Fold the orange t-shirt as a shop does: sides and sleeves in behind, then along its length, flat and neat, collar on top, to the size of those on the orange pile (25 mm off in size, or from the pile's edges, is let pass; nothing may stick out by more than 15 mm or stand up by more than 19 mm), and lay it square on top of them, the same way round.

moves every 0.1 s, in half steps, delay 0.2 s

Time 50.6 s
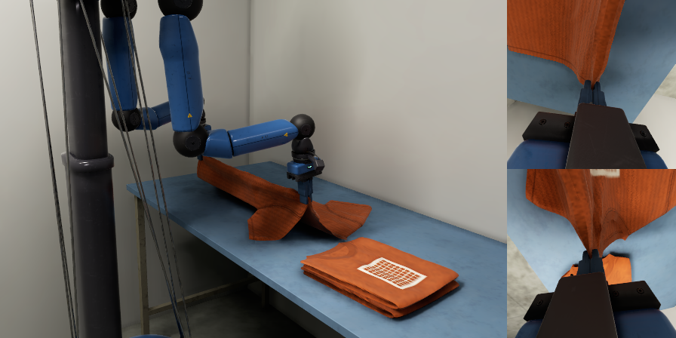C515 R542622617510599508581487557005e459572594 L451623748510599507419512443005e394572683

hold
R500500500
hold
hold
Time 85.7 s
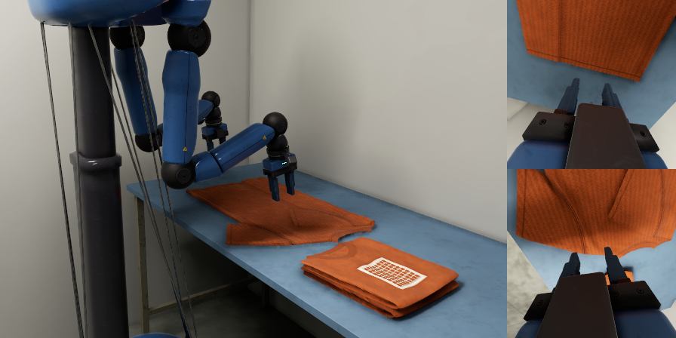C515 R522626629513599509582485556048e445593589 L464626757510599507418513444045e406594695

R429536474494500508500 L454536468496500506500
R431538473496500508500 L454538468496500506500
R431540473496500508500 L456538468496500506500
R433538475494500508500 L458538470496500506500
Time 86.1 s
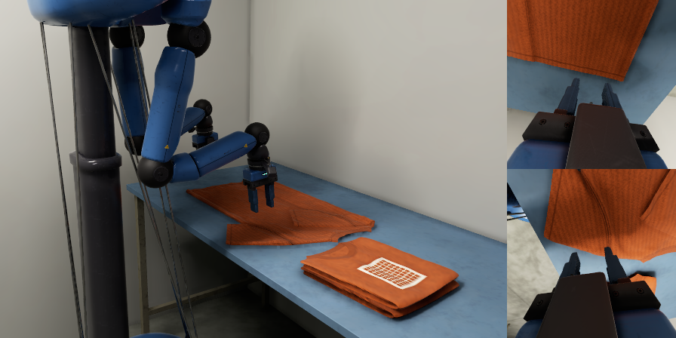C515 R506634623507600505582491556048e431589581 L454634749506600504418507444045e399595687

R441534479496500506500 L461536472496500506500
R449530481496500506500 L467530478496500504500
R461524486 L477522483
R476516491498500502500 L485516489498500502500
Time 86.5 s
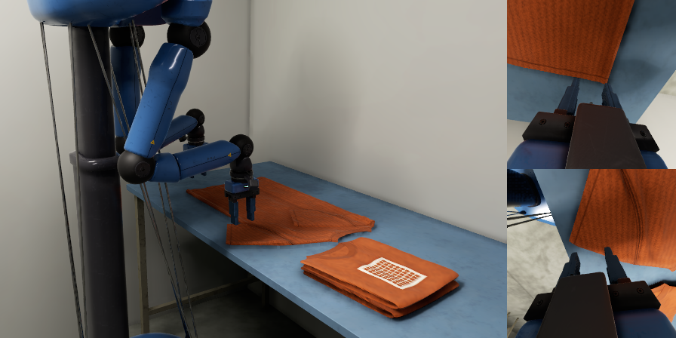C515 R491642618502600501583497556048e423584572 L445643743502600501417502444045e393595680

R488508495 L492508494
R496502498 L498502498
hold
hold
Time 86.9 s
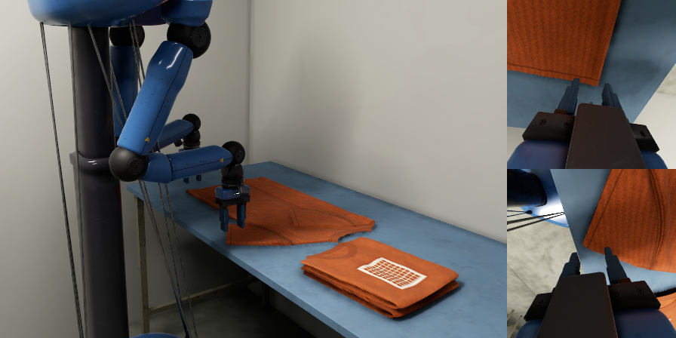C515 R487646616501600500583499556048e421582570 L442646741501600500417501444045e392594678

R500508502 L500508500
R500516502 L500516498
R498518502 L500520498
R498518502 L500520500
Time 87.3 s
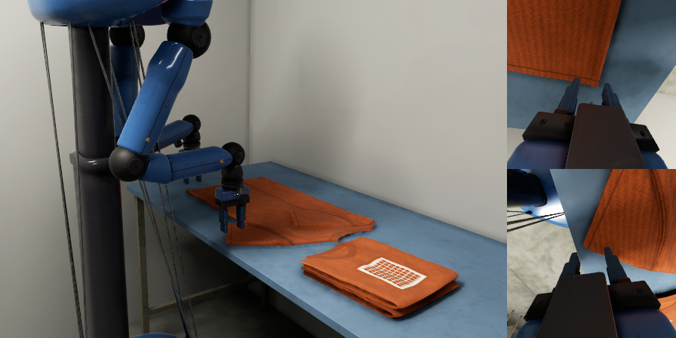C515 R487647616500600500583500556048e422583570 L442647741500600500417500444045e392594678

R500520502500500502500 L500518500
R500520504 L500518498
R500518504 L500518498500500502500
R500518502 L502520498
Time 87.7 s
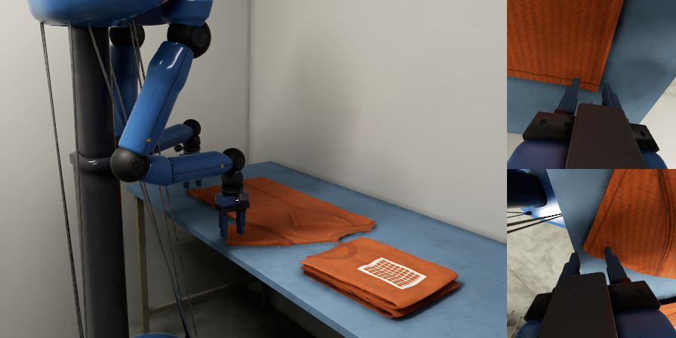C515 R486652617499600500583500556048e423583570 L442652740500600500417500444045e392594678

R498518502 L502518500
R498518502 L500518500
hold
R500502500
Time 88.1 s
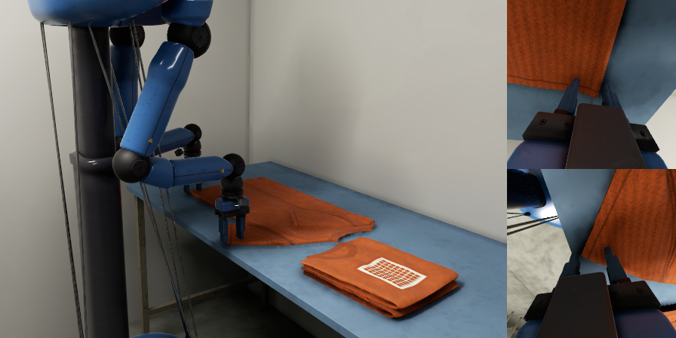C515 R486656618500600500583500556048e424583570 L442656740500600500417500444045e392594678

hold
R500500500
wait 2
R500500500 L500502500
R500502500 L500504500
R500504500 L500506500
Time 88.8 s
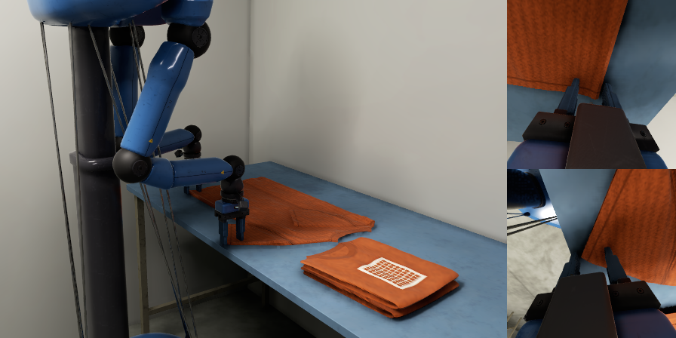C515 R486657618500600500583500556048e424583570 L442656740500600500417500444045e392594678

R500504500 L500506500
R500504500 L500504500
R500504500 L500506500
R500504500500500500503
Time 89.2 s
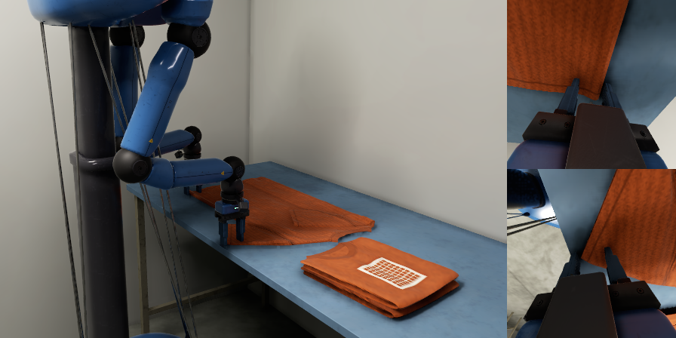C515 R486657618500600500583500556048e424584570 L442657740500600500417500444045e392594678

R500506500500500500503
R500504500500500500492 L500506500498500500491
hold
R500504500498500502500
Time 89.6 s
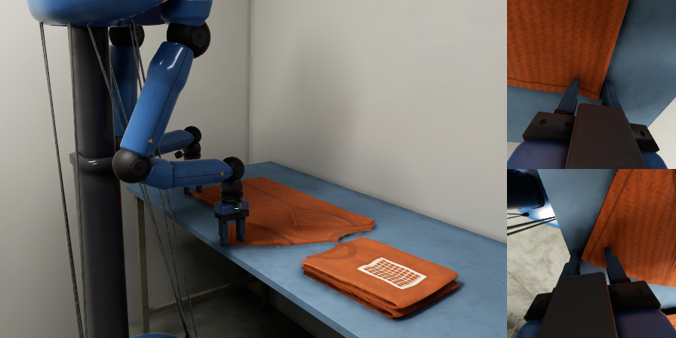C515 R486658618500600501583499556051e424583570 L442658740500600501417500444045e392594678

L500504500500500502500
hold
L498506498
R498504500500500502490 L498506498498500500490
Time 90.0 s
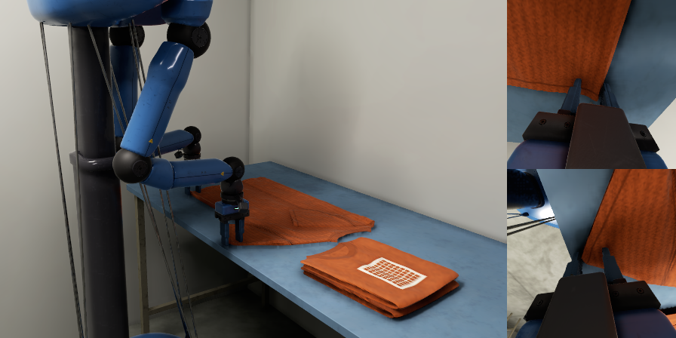C515 R486658618500600500583500556040e424584570 L442658740500600501417501444036e392594678

hold
L498506498498500502500
R498506498
R498504498
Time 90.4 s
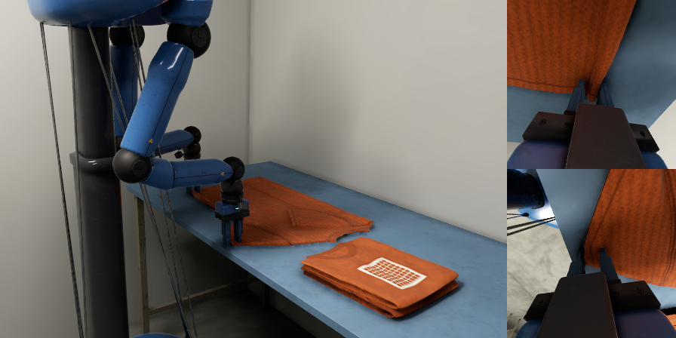C515 R486658618500600501583499556030e424584570 L442658741501600501417501444026e392594678

hold
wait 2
R498504498498500500490 L498504498498500502491
hold
L498506498
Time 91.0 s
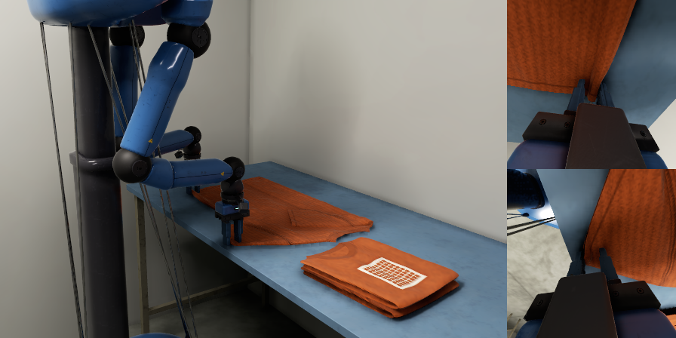C515 R486658618500600501583499556030e424583570 L442658740500600500417500444026e392594678

hold
R498506498
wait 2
R498504498
hold
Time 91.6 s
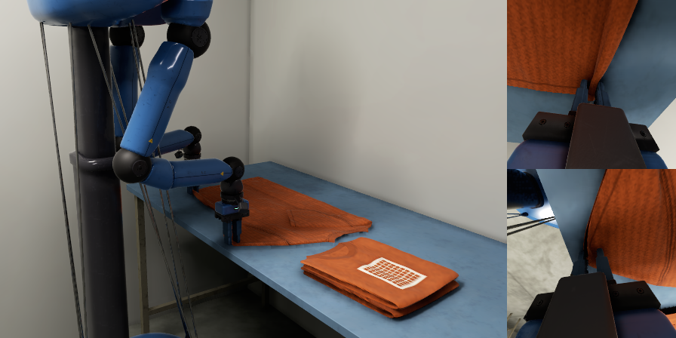C515 R486658618501600500583499556020e424583570 L442658741500600500417500444017e392594678

hold
R498506500
hold
R498504498
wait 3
R498506498
hold
hold
R498504498
hold
hold
R498506500
hold
hold
R498504498
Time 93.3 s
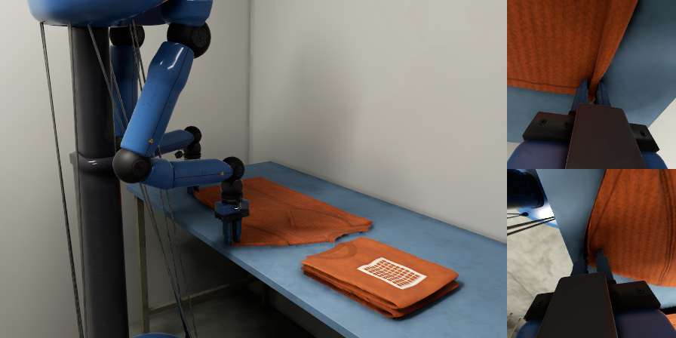C515 R486658618501600500583499556020e424584570 L442658741500600500417500444017e392594678

hold
hold
R498506500
hold
hold
hold
R498504498 L498508498
hold
R498506500 L498506498
hold
L498506498
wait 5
R498504500
hold
hold
R498506498
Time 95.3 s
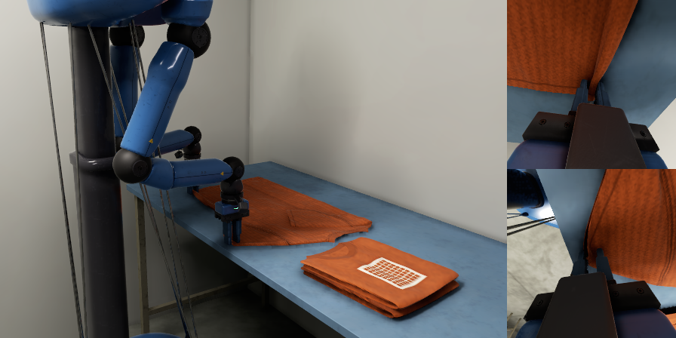C515 R486658618501600500583499556020e424584570 L442658741500600500417500444017e392594678

hold
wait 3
R498504500498500502490 L498506498500500502491
R498506500
hold
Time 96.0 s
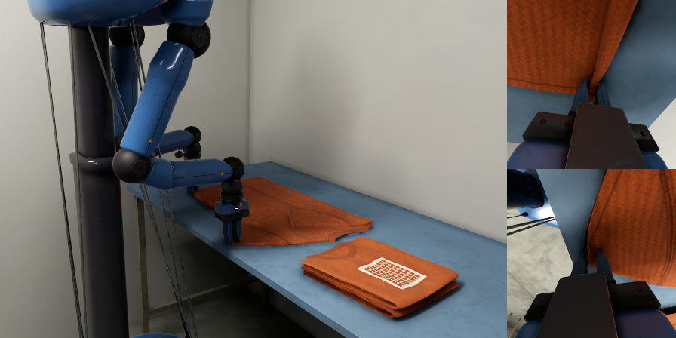C515 R486658618500600500583500556020e424584570 L442658741500600501417500444017e392594678

L498506498498500500500
R496506498500500502497
hold
hold
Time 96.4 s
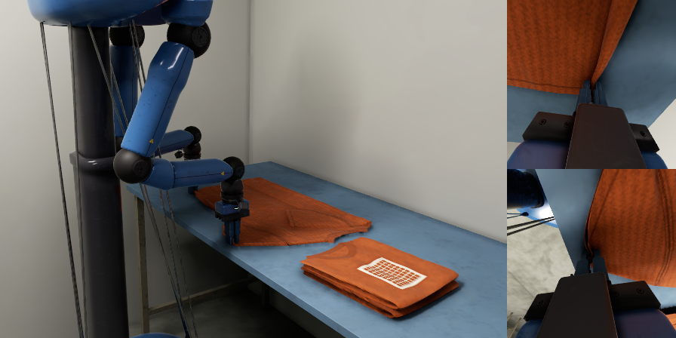C515 R487658618500600500583499556007e424584570 L442658741500600501417501444008e392594678

R498506498498500502495
hold
hold
L498508498
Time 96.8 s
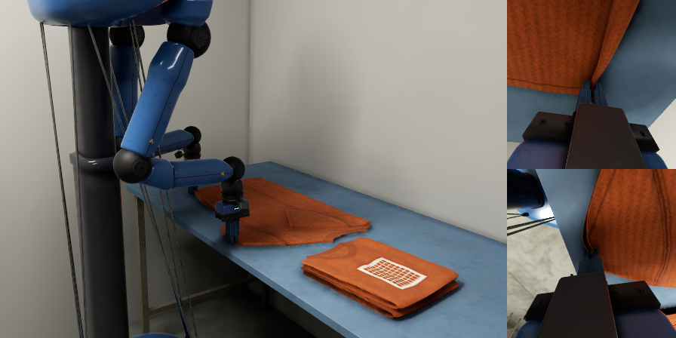C515 R486658618500600500583500556003e424584570 L442658741501600501417501444008e392594678

hold
L498506498
hold
hold
hold
hold
hold
hold
hold
hold
hold
L498508498
hold
L498506498
hold
hold
hold
hold
hold
hold
hold
hold
hold
L498508498
hold
L498506498
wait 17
L498508498
hold
L498506498
hold
hold
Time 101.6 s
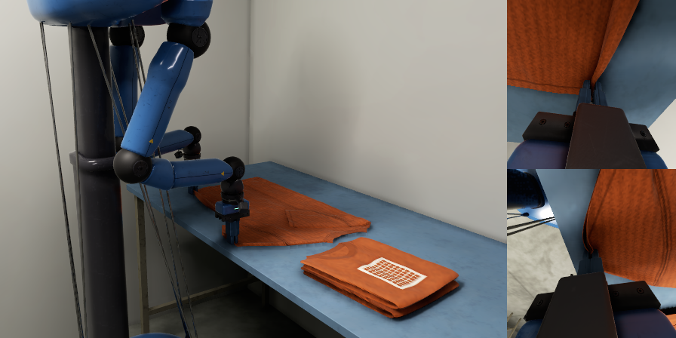C515 R486658618500600500583500556003e424584570 L442658741500600501417501444008e392594678

hold
R498498498500500500500 L498504498
R498490498502500498500 L498500498
R502478502502500496500 L500496498
R504468504504500494500 L500492500
R506460504506498494500 L502488502500500502495
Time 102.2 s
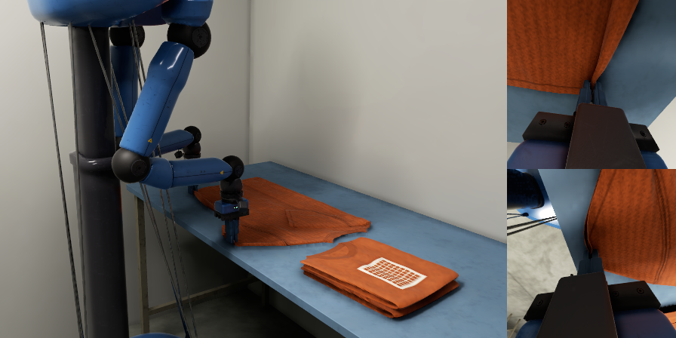C515 R487655618502600501583498556003e423583569 L442657740500600500417500444007e392594678

R508456506506498492500 L502484502
R512454507506500492500 L504484502
R514454509506500492500 L504484504
R517456511506500492500 L504484504498500500500
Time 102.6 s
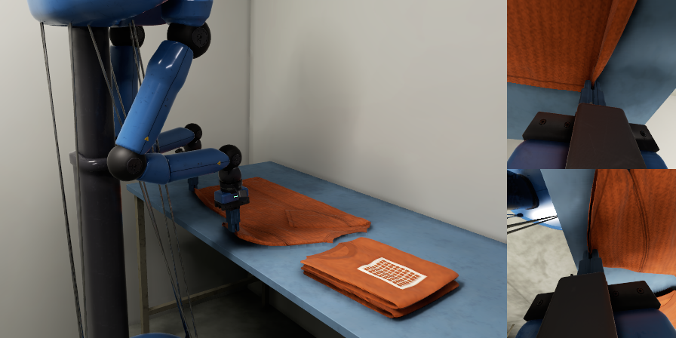C515 R488645619508600506582490556003e421581567 L443654741499600500417500444004e392594679

R519458513505500490500 L506486504
R523460517505500490500 L508488504
R527462519506500492500 L508488506
R529464519506500492500 L508486508
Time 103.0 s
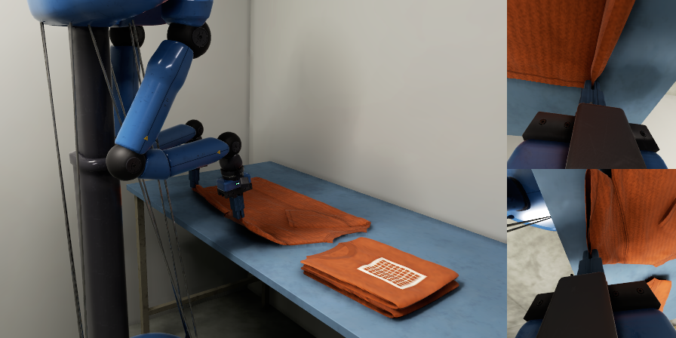C515 R493636622515598510581482556003e421581567 L444651741499600499417499444003e393595680

R531466520506500492500 L508488506
R531470522506500494500 L508490506498500502500
R533470522504500496500 L510490507
R533472522502500496500 L510490507498500502500
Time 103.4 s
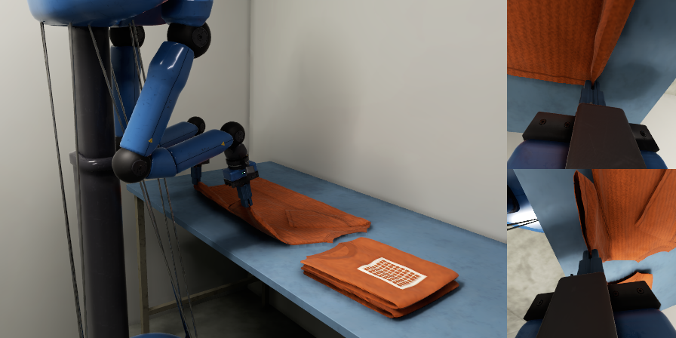C515 R499628627520597514580475555003e425584571 L446648743499600499417498444003e395595683

R535476524502500496500 L510492507498500504500
R537478524 L510492507
R537480524504500498500 L510492507498500502500
R537484526504500496500 L510494507498500504500
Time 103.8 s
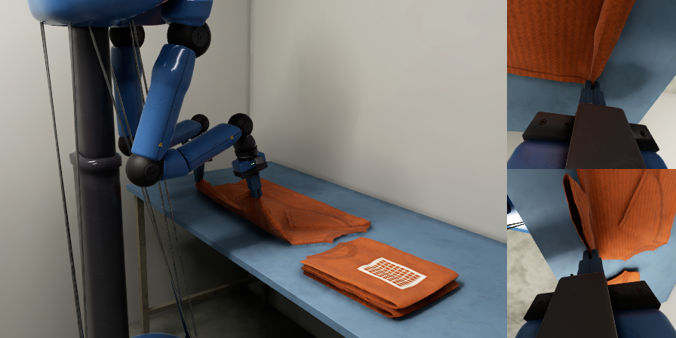C515 R507622632523596515579473555003e433589577 L448646745497600498417496444003e398595686

R537486528502500496500 L512494507498500504500
R539486528502500496500 L512494507498500502500
R539488526504500496500 L512496507498500502500
R539490526504500496500 L512496509498500502500
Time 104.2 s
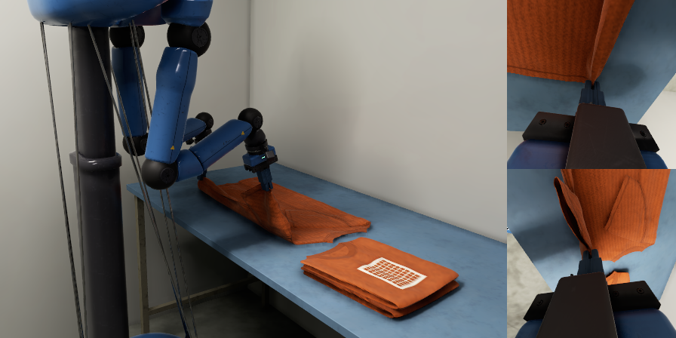C515 R516619638525595517578469554003e441592584 L451645746494600496418493444003e401595689

R539492528 L510496507498500502500
R539496526 L510498507498500504500
R539498526498500500500 L512500507498500504500
R537500526496500504500 L512500507496500504500
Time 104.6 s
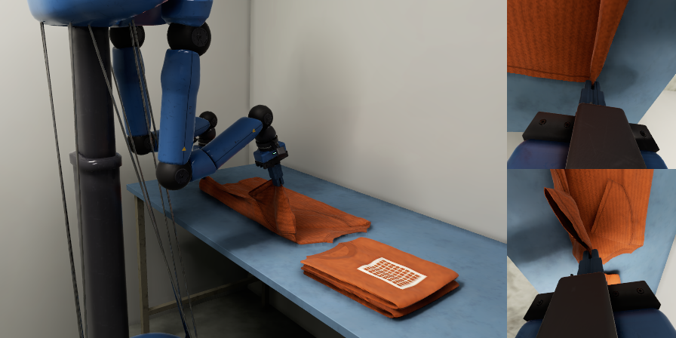C515 R525618644527595519578467553003e450594590 L454644748492600495418491444003e404594693

R537504526496500506500 L510500509
R537504526496500506500 L510502507498500502500
R537504524494500508500 L510500507498500504500
R537506524494500508500 L510500507496500504500
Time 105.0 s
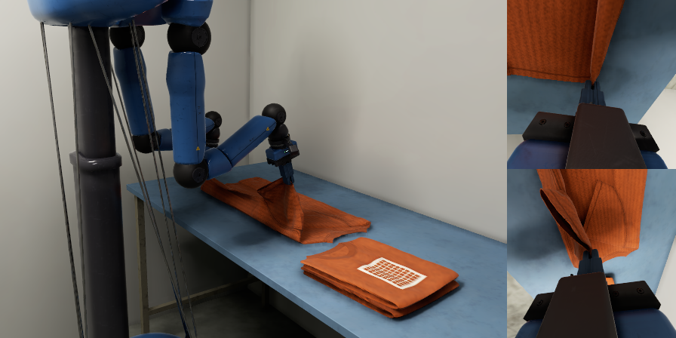C515 R533618650523596516579472554003e461595598 L456644750490599493418488444003e408594696

R537508526494500508500 L510500507496500504500
R535510526494500506500 L510502507498500504500
R535512524494500506500 L510504507498500504500
R535514522494500508500 L510504507498500504500
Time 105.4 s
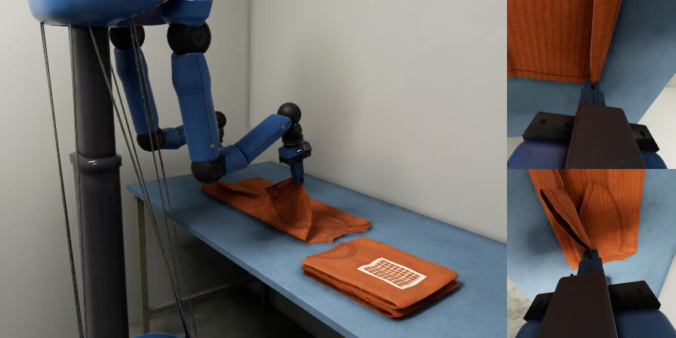C515 R542620656516598511581480556003e472593606 L459645752486599491419484444003e411593699

R533518522496500508500 L510504505496500504500
R531522522496500508500 L510506505
R531522522494500508500 L508506508498500504500
R531524520492500508500 L508506508498500504500
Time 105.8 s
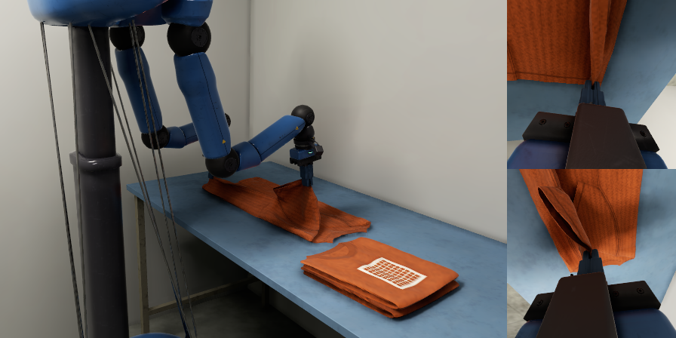C515 R549625661510599507582488556003e481591612 L461646753484598489419480445003e415591703

R529526521492500508500 L510506505496500504500
R529528519494500508500 L508508506
R527530517494500508500 L508508506498500502500
R523532517495500510500 L506510504498500504500
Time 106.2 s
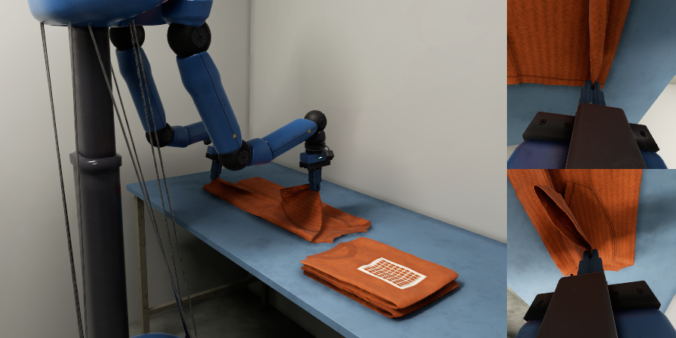C515 R556631665503600502582497557003e490586619 L463648755481597487420477445003e418590706

R523534517493500510500 L506510504498500504500
R521538513493500510500 L504510504496500504500
R517540511493500510500 L504512504496500504500
R512542509493500510500 L504512504498500504500
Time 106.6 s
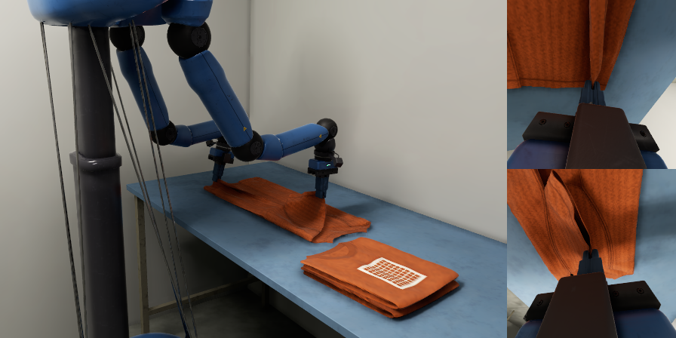C515 R561639669494600496582507557003e499580625 L464650755478596485420473446003e421589708

R510542507493500510500 L504512502498500504500
R508538504495500510500 L502512500496500504500
R504530502494500508500 L500508500
R502524502494500506500 L500506500
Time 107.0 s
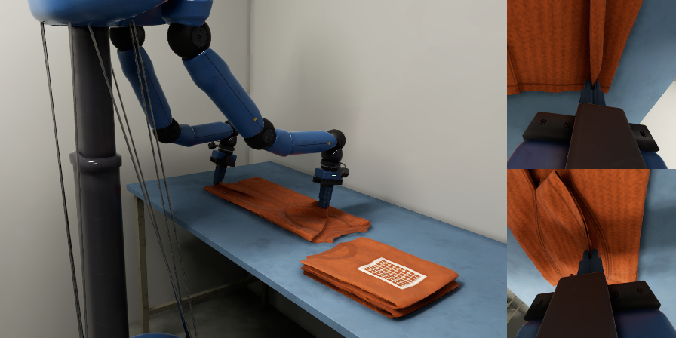C515 R564648671486599491581517556003e508572631 L465653756475595483421469446003e423587711

R500516502 L500506500500500502500
R500508500 L500502500
hold
R498498498500500502500
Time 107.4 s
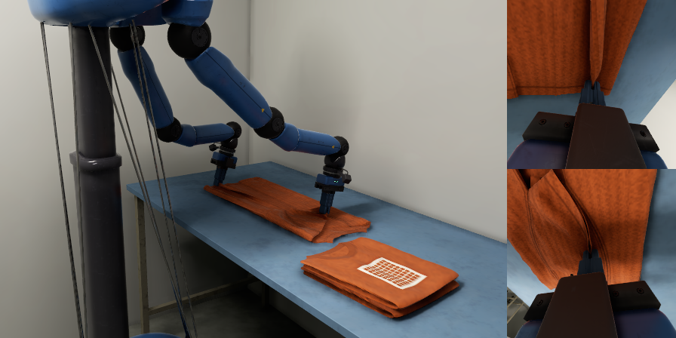C515 R564652671483598488581520555003e513566635 L466654756474595483422469446003e424587711

hold
hold
R500500500
hold
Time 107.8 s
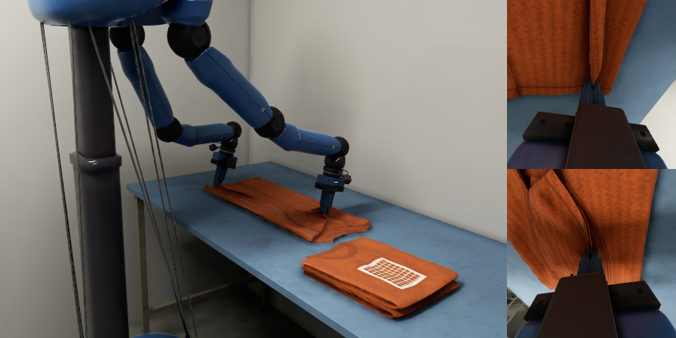C515 R564652671483598489581521555003e513566635 L465654756474595483422469446003e424587711

L500500500498500500500
R506498504500500498500 L504498504
R512496507 L510496507498500502500
R514496509502500496500 L514496509498500504500
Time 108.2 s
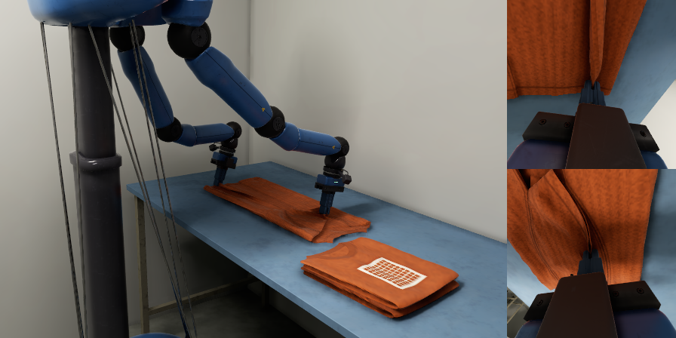C515 R565652671483598489581520555003e514565635 L466654756474595482422468447003e425586712

R516496509 L514496509498500504500
R508500506 L508496506498500502500
R504498502500502498500
hold
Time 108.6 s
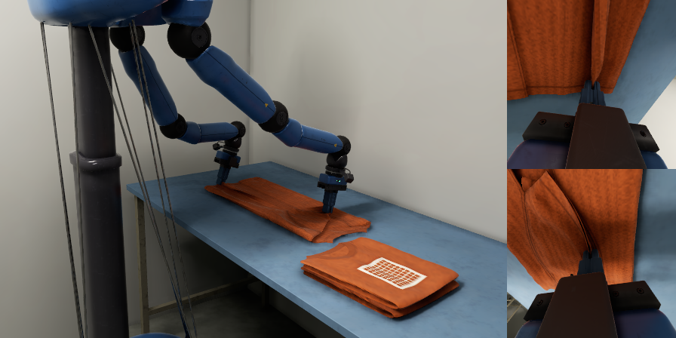C515 R568652673485598489581518556003e517561637 L469653758471594481422465447003e429584715

hold
hold
hold
L500502500
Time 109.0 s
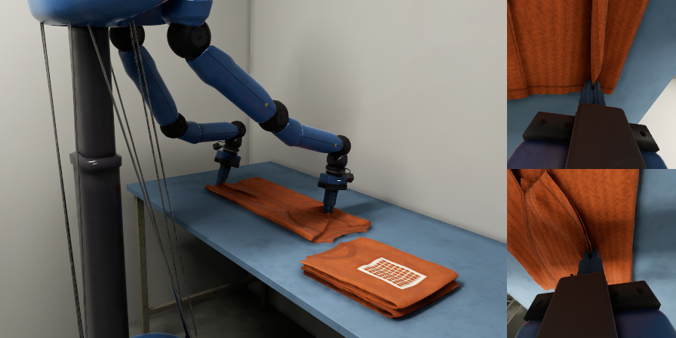C515 R567652673486598489582518555003e516562637 L468653758472594480422465447003e428584715

R500502500 L500502500
hold
hold
R502498502502500498510 L504498502500500500510
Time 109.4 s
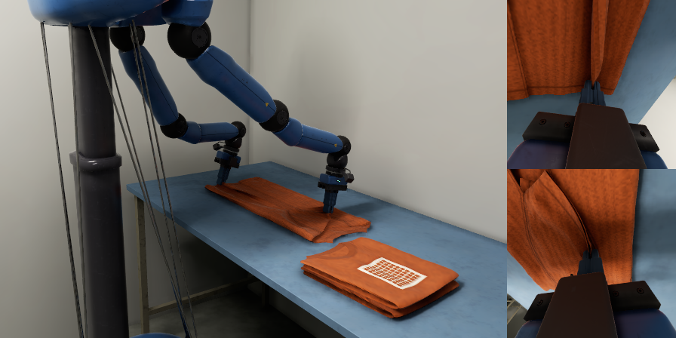C515 R568652673486598489582518555003e516561637 L468654758471594480422465447003e429584715

R504496504504498498513 L506498504500500498513
R506498504502498498500 L508498506502500498500
R508498506502500496521 L506498506502500498521
R506496506504500496500 L506496506
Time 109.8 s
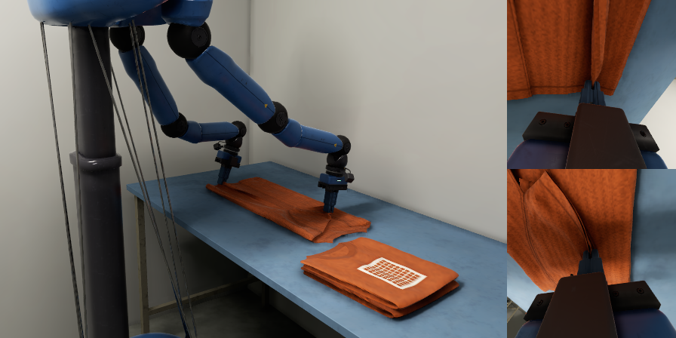C515 R569652674487599491581516556010e516562637 L470653759472594481422467447016e429583716

R506496504504500496508 L506498504500500498508
R506496504 L506498504
R506498506502500496508 L506498504502500498508
R506498506504500496500 L508496506
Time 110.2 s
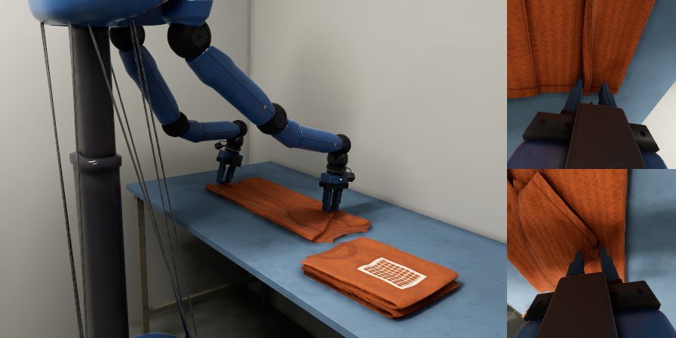C515 R570651675490599493582512556032e515563636 L471653760474595481422468447032e430583717

R506498504504500496500 L508498506
hold
hold
hold
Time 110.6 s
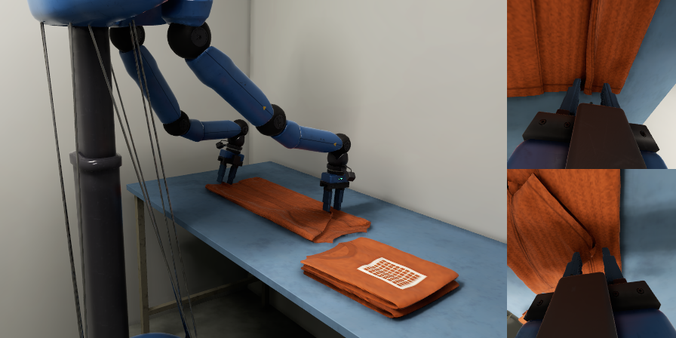C515 R571651676493600495582509556040e514565635 L473653761474595482421469447040e431582717

hold
hold
L498498498
hold
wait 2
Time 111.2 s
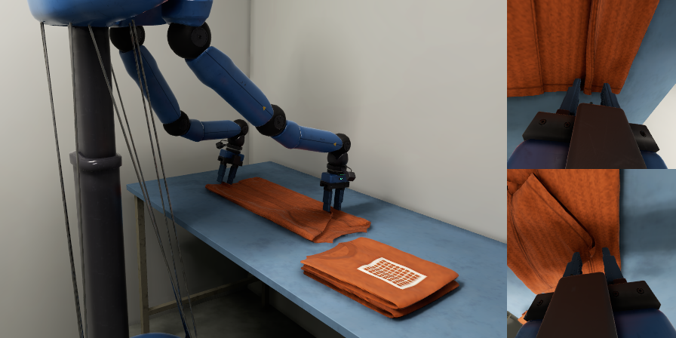C515 R571651676493600495582508556040e514565635 L472653761474595482421469447040e431582717

R504500504 L506498504502500498500
R508500508502500498500 L512498507504500496500
R514498509504500494500 L517498513504500494500
R517498511506500492500 L521496515506500492500
R519490513507500490500 L523490517509500488500
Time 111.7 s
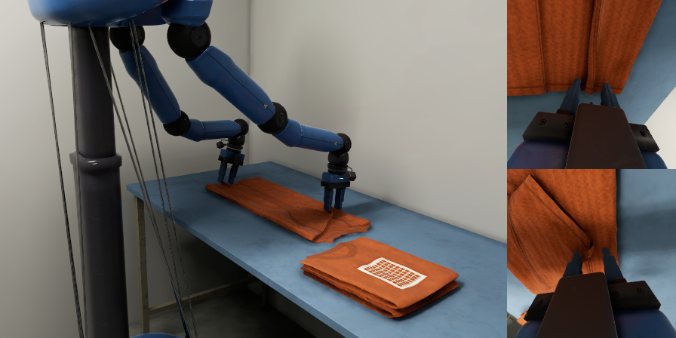C515 R573651677494600496582507556040e515563636 L474652762476596484421471446040e431582718

R516482509509500488504 L521482513511500485504
R508472504 L510472509511500483500
R500464500502500498506 L504464506509500486506
R498460500 L500464502507500488500
